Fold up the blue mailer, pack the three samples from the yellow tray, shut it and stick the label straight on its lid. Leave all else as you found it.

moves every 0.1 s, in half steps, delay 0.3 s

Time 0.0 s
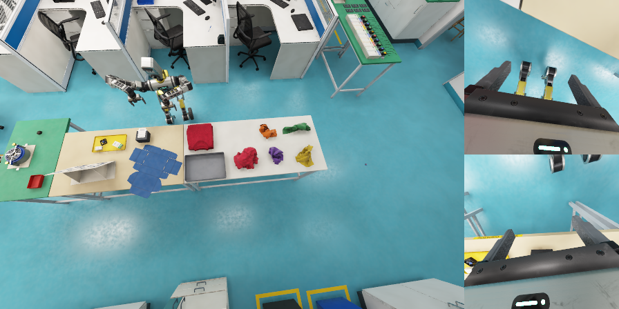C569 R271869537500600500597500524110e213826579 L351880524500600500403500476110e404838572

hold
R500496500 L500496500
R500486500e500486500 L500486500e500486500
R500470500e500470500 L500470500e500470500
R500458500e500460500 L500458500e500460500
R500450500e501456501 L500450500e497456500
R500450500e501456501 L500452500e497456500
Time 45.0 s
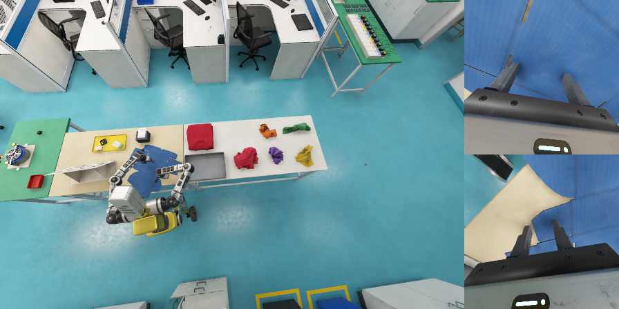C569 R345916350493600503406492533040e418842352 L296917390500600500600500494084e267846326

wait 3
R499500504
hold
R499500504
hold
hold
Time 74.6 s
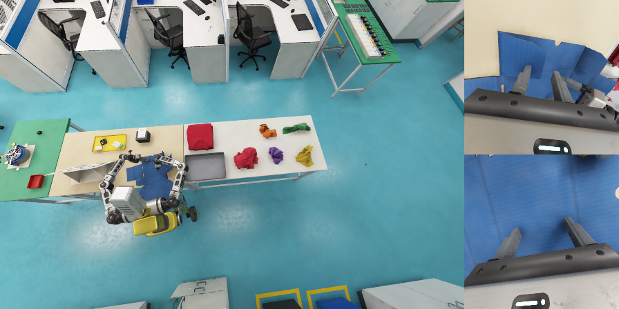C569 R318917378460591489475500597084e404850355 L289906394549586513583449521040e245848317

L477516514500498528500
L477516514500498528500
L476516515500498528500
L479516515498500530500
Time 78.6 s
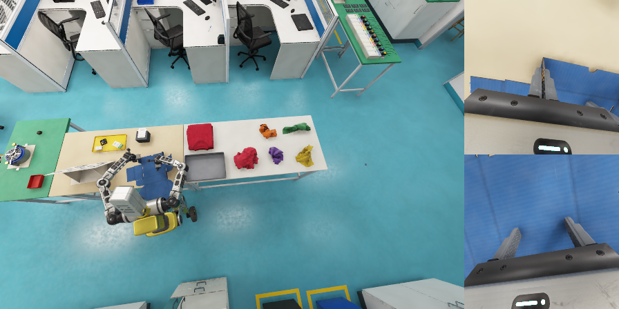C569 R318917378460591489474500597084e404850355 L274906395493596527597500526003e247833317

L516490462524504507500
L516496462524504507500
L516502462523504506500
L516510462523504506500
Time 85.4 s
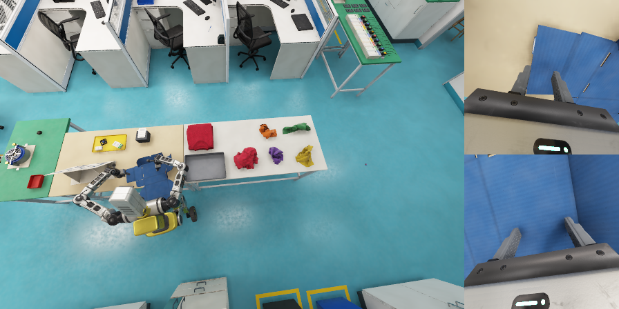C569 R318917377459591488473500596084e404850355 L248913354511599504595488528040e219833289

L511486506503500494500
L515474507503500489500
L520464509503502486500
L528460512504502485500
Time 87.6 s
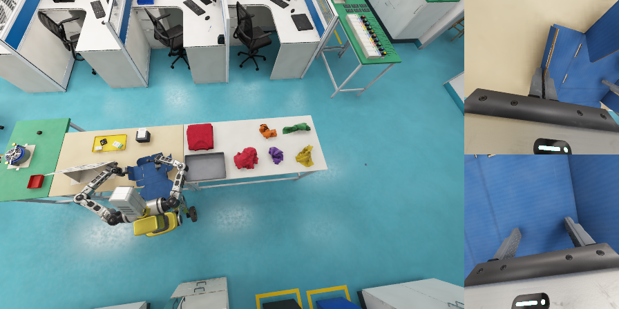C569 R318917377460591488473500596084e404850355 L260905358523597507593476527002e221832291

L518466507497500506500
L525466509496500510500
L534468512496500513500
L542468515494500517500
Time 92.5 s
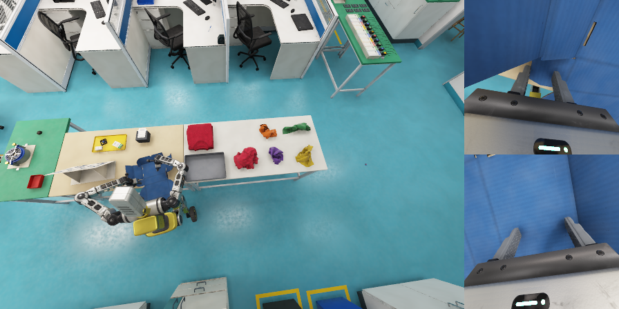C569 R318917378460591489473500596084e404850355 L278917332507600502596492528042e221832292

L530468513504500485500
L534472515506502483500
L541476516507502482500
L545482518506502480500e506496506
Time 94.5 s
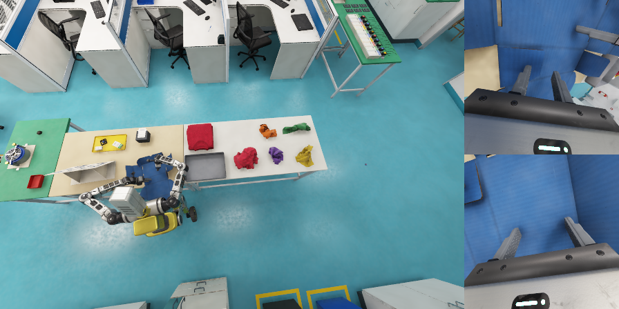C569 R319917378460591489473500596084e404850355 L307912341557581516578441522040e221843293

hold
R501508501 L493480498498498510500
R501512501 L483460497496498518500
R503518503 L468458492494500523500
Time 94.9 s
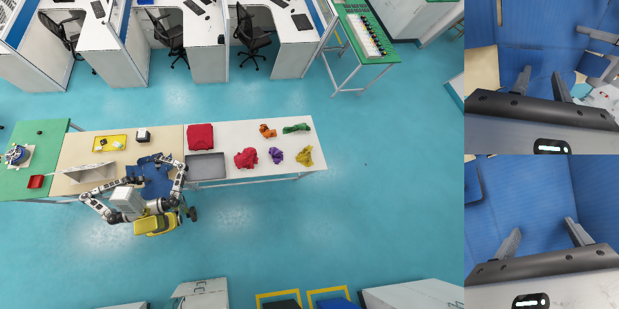C569 R318917378460591489473500596084e404850355 L307912341556581516578442523040e221842293

R503522503500498497500 L454470487493500527500
R504528501 L462488490500498525500
R506532503 L479506493507496524500
L489512494511496523500
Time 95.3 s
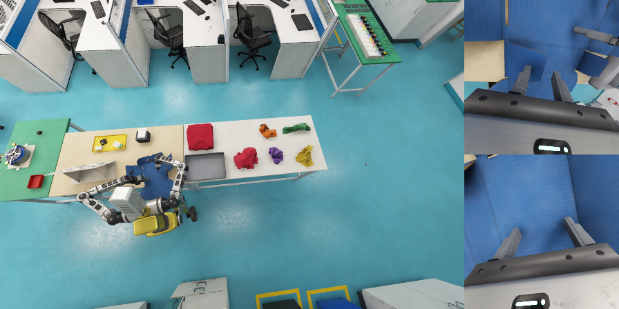C569 R318917378460591488473500596084e404850355 L302904339544589514585454525040e221834292

L490512496512496524500e517474517
L489512497512496524500
L489510497511496523500
L489510494511496523500
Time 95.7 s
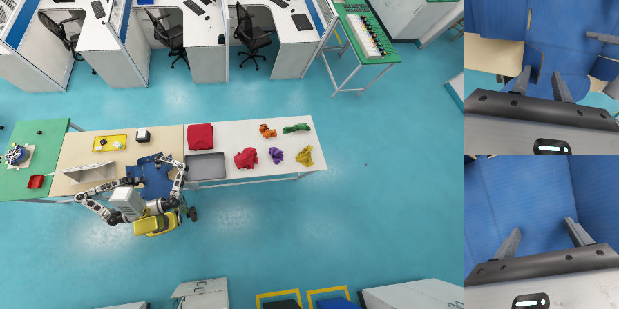C569 R318917378459591488473500596084e404851355 L297904337527594520592469525040e223829294

L489510494512496521500
L489510497512496521500
L489510497511496523500
L489510494511496523500
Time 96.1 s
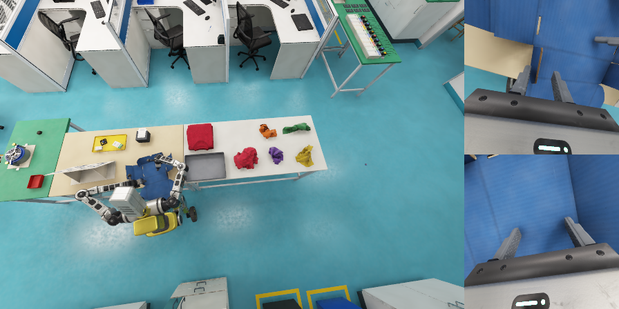C569 R318917378459591488473500596084e404851355 L295906335511595529595482526040e226827297

L490508496511496523500
L494504500507498513500
hold
R506532503501498496500
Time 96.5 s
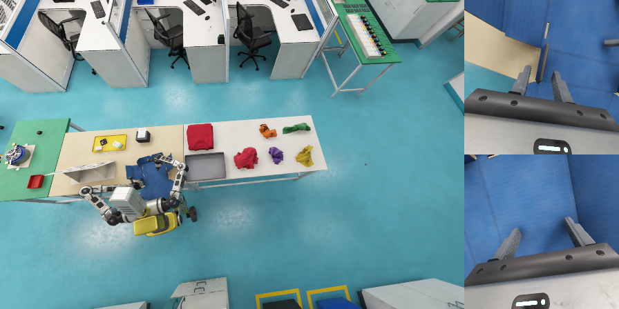C569 R318917378459591488473500596084e404851355 L293908334494592538596495528040e232826303

hold
hold
hold
hold
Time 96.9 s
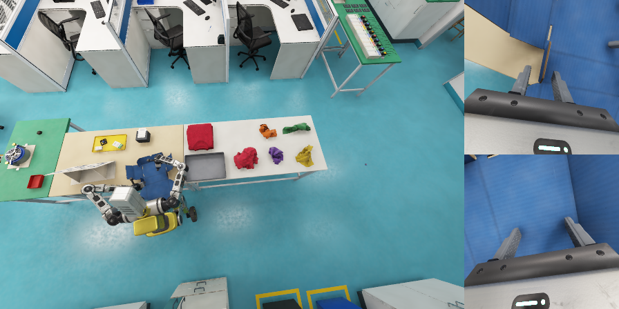C569 R318917378459591488473500596084e404851355 L292908333488590541596500528040e234826306

hold
hold
L500502503500500500471
hold
L500502503499502501500
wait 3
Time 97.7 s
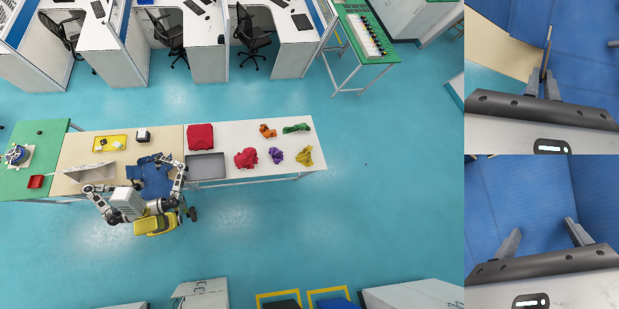C569 R318917378459591488473500596084e404851355 L292908333488590541596500528011e234826306

hold
L500502503500500500497
hold
L500502503499500499497
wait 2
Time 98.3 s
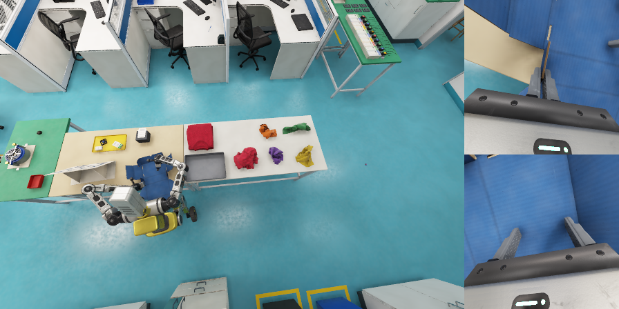C569 R318917378459591488473500596084e404851355 L292908333488590541596500528006e235826306

hold
hold
L500502503500500500505
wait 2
L497500506494500500500
L497494511486500497500
L493488518477500494500
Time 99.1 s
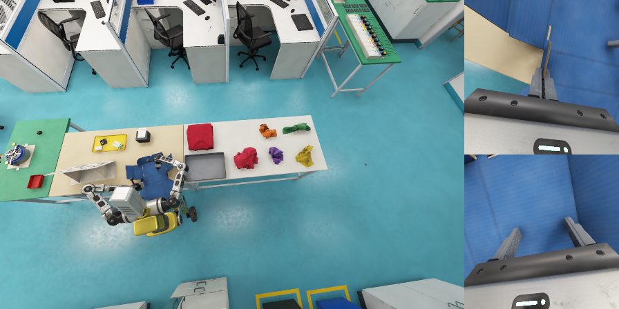C569 R318917378459591488473500596084e404851355 L292908334488590541596500528002e234826306

L493484527473500493500
L491482534469500491500
L490482538469500491500
L490484541470498490500
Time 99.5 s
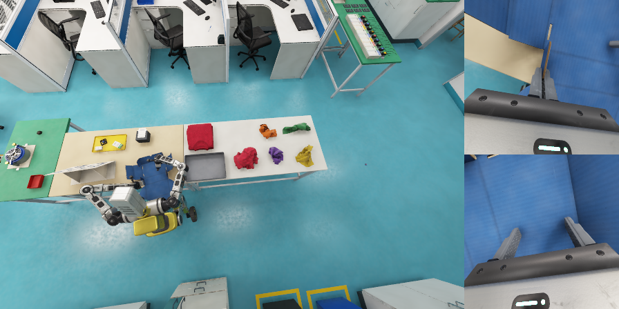C569 R318917378459591488473500596084e404851355 L292907335491595531596500528002e233824304

L491486542470498490500
L491490545469498488500
L491496545470498490500
L491504545470498490500
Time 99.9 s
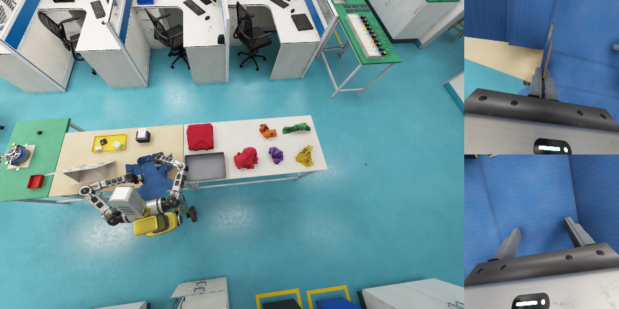C569 R319917379459591489474500597083e404850355 L290904340498600505596501527003e232824304

L492512547470496490505
L491520545470496493500
L491528542470496493500
L491534537476496493500
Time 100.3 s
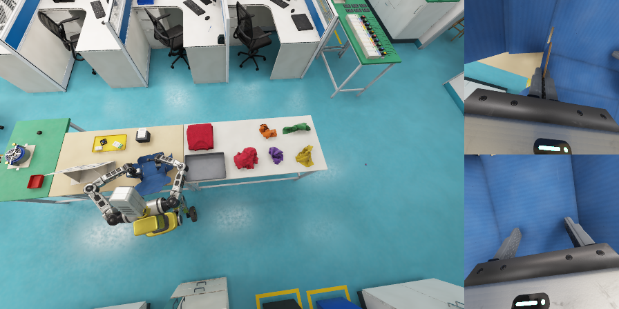C569 R319917379460591489474500597083e404851355 L288902347506597478597500526003e237830309

L492540532485496496500
L497538523492498500500
hold
hold
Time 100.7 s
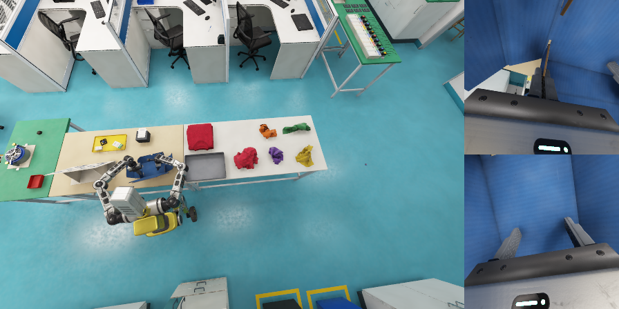C569 R319917379459591489474500596083e404851355 L286904355513588455596499527003e246838318

hold
R514494497502496493500
R527454502503498489500
R527414513506500492500
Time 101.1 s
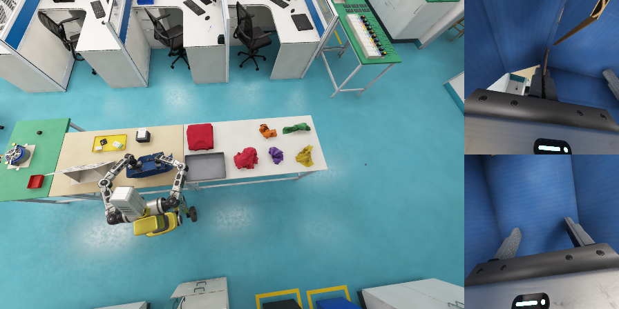C569 R319917379459591489474500596083e404851355 L285906358514586452596500527003e251841320

R528406515506500492500
R531416526504502487500
R536430540504502485500
R542456560506500480500
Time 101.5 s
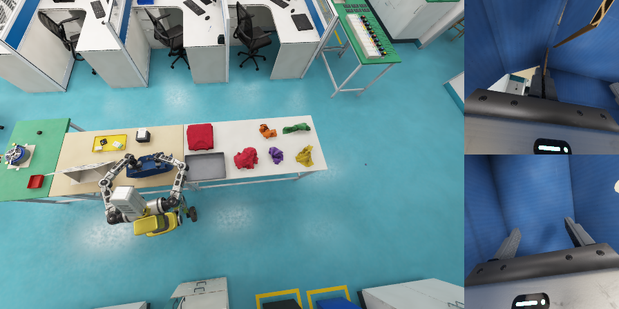C569 R323907380465593490473500596084e406844355 L285906358514586452596500527003e251842320

R546488576506500477500
R540524567503500480500
R529546547503500486500
R517538523
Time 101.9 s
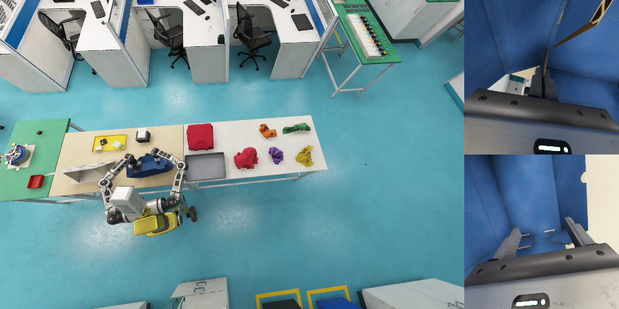C569 R331892389476597494474499597084e406835355 L285906358514587452596500527002e251841320

R506516509
hold
hold
hold
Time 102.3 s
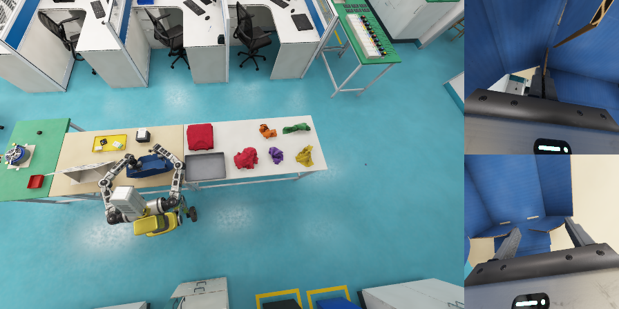C569 R338898399486599496474500597084e401838356 L285906358514586452596500527002e251841320

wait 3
R499502501
hold
hold
R500502500
R502502493
R507502482
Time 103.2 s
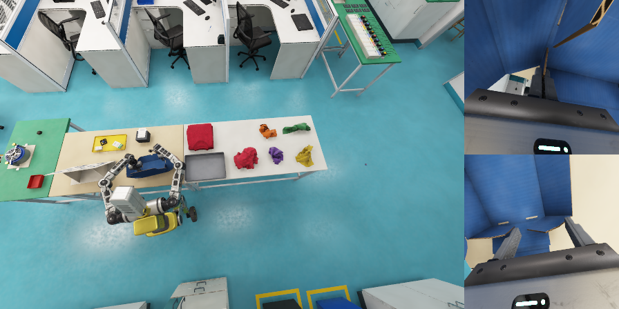C569 R338899400486599497474500597084e401838356 L285906358514586452596500527002e251841320

R512500472500498500500
R513500459
R513504454499500499500e537488492
R515512455e534492492
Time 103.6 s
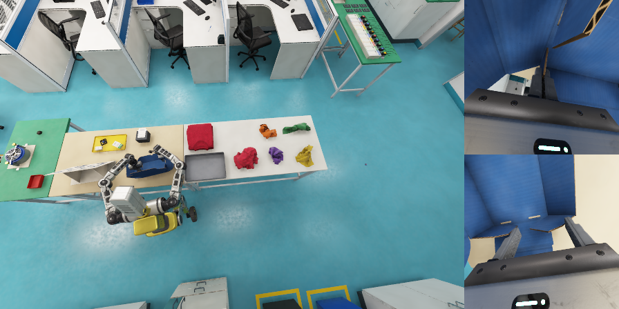C569 R339899397486599497474499597084e403838355 L285906358514586452596500527002e251841320

R515520458e531500492
R515526461
R512526472
R507522485
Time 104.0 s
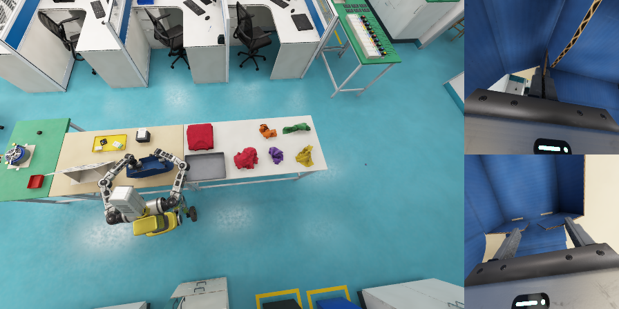C569 R342898388486599498473498596084e410835354 L285906358514587452596500528002e251841320

R503522489
hold
hold
L500502503500500500500
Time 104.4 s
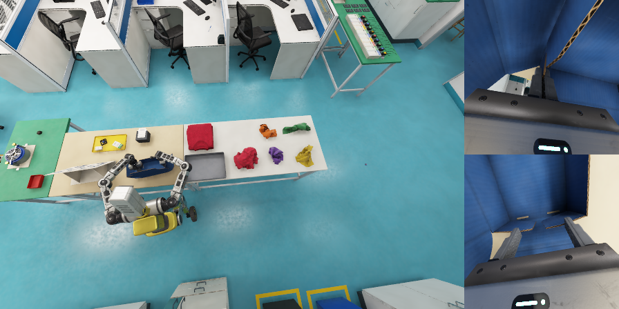C569 R343899384485599499474497596083e415835352 L285907358514587452596500527003e251841320

hold
hold
L500502500
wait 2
L501502501
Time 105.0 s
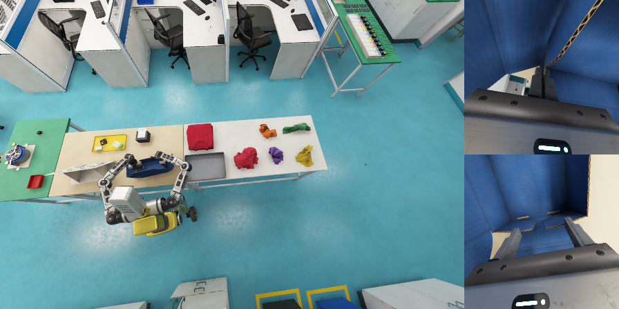C569 R343899384486599498474498596083e415835352 L285907358514587452596500527002e251841320

hold
R502522493496500499475 L501502501500500500528
R503524492
R506526492 L499500501
R509522494499502499500
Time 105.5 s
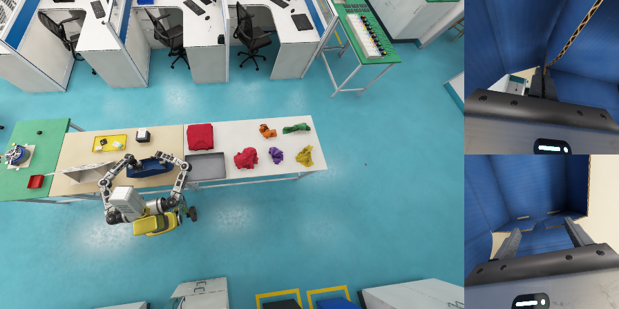C569 R343900383486599498474498596076e415835352 L285907358514587453596500527020e250841320

R510522493 L500496503
L496484510499498501500
R506522492 L491468517
L490456521
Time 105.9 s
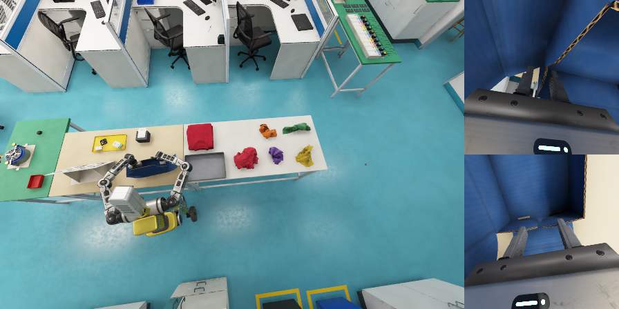C569 R344901383485599498474498597058e416836352 L285906359514587453596500527030e250840320

R504522493 L488454520
L493472513
L499492504
hold
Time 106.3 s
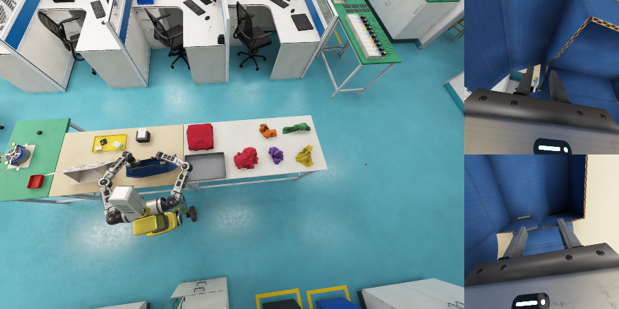C569 R344901383485599498474498597058e416836352 L283899362514587452596500528030e252838321

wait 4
L500502500
hold
L500500500
hold
L500500500500500500477
L483484497503500500500
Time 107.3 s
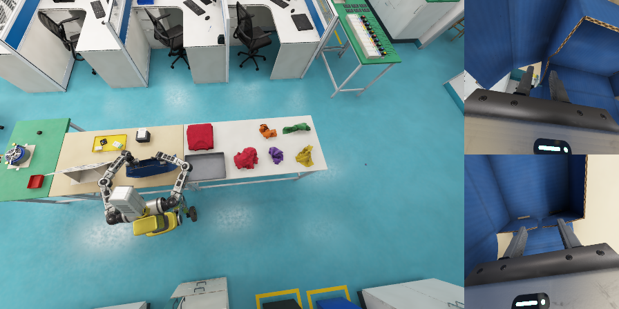C569 R344901383485599498474498597058e416836352 L282896363514587452596500528030e253837321

L455456491506500500500
L438450488516500499500
L438466488525500498500
L442482489531500498500
L445490492533500499500e433476434
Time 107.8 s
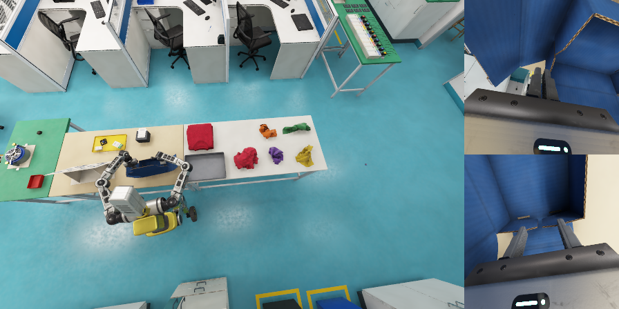C569 R344901383485599498474498597058e416836352 L278892362514588454596500528005e249834319

L448494492533500499500
L451494492533500499500
L451492492533498499500
L449492491533498499500
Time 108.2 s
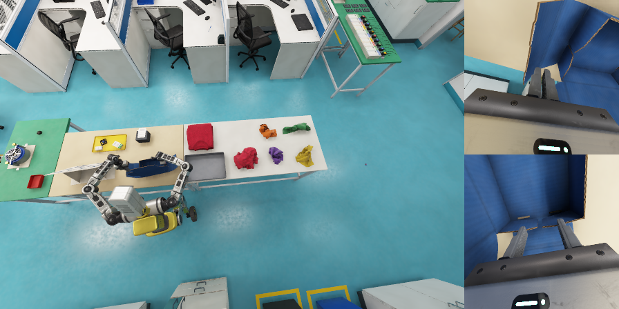C569 R344901383485599498474498597058e416836352 L265886359515596475596492527005e232828305

L451502492533500499500
L452518494533500499500
L465546495524500499500
L483576497513500499500
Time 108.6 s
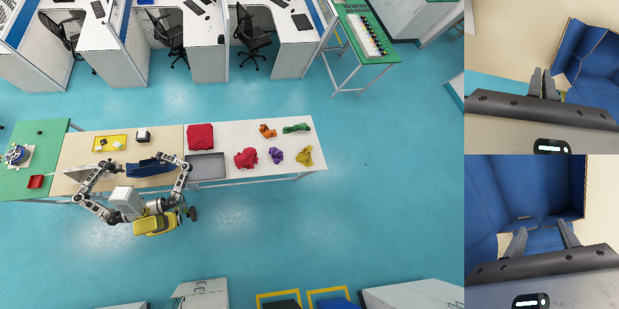C569 R344901383485599498474498597058e416836352 L253885357516599500596485525005e220827289

L496594501e497524500
L500598503
L501572501
L500532500
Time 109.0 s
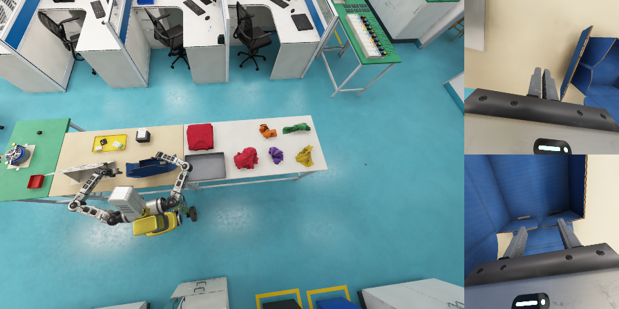C569 R344901383485599498474498597058e416836352 L246897356517597519595479521005e214835278

hold
hold
hold
hold
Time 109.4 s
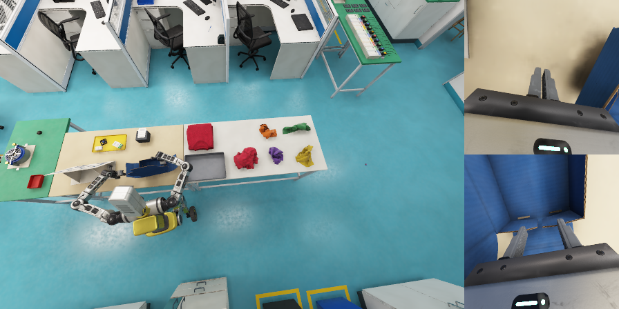C569 R344901383485599498474498597058e416836352 L246909356517597519595479521005e215838280

hold
L501500501
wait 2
L501502501500500497540
L508510506497502486540
L518514510496504473538
L538506513496506467500
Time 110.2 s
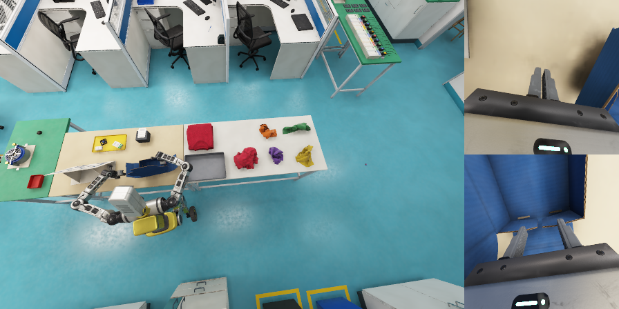C569 R344901383485599498474498597058e416836352 L246909356517597519595479521005e214838280

L552490513492508469500
L551472512482510476500
L545460512472512485500
L545450512469514500500
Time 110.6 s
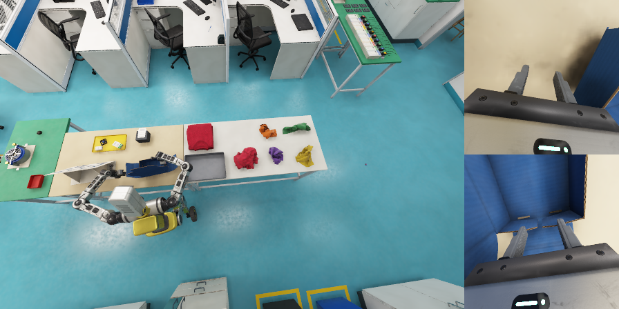C569 R344901383485599498474498597058e416836352 L252910358536592515590461519047e216842283

L549446513470512512500
L554450515471510517500
L559460515470510518500e571468579
L563470516471508519500e581472577
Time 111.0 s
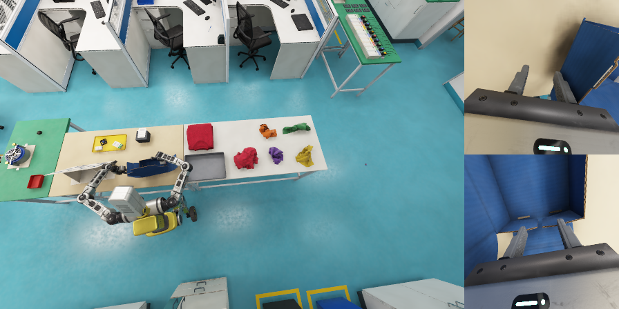C569 R344901383485599498474498597058e416836352 L263901360543590492589459519047e224838297

L568478518473504521500
L566494514474502522500
L561510511477502522500
L554526509480502520500
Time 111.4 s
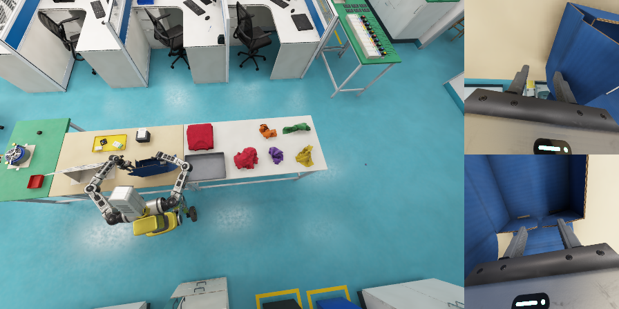C569 R344901383485599498475498597058e416836352 L274893363530591472595475520047e236833310

L534538506484502518500
L510546502491500511500
L490548498494500503500
L482550498
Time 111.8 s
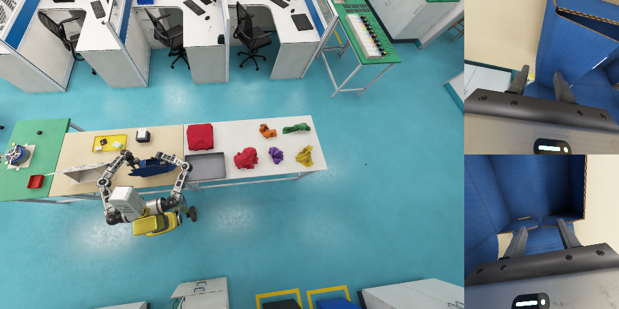C569 R344901382485599498474498597057e416836352 L287894365513588454598497521047e259836324

L482548498
L483544500
L484538498
L489526500
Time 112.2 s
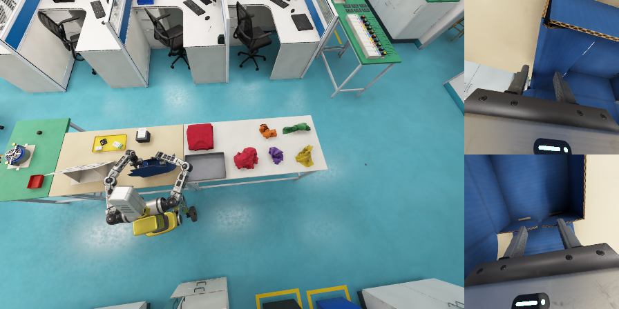C569 R344901382485599498474498597058e416836352 L287902365511586451598500521048e261840325

hold
hold
hold
L499502501500500500460
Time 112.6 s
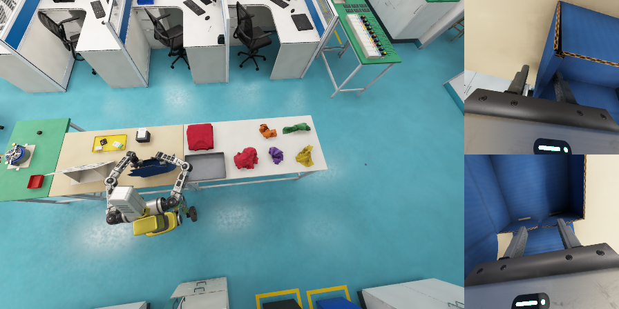C569 R344901382485599498474498597058e416836352 L284909365511587451598500521048e260844324

hold
L499502501
hold
L499504501500500503500
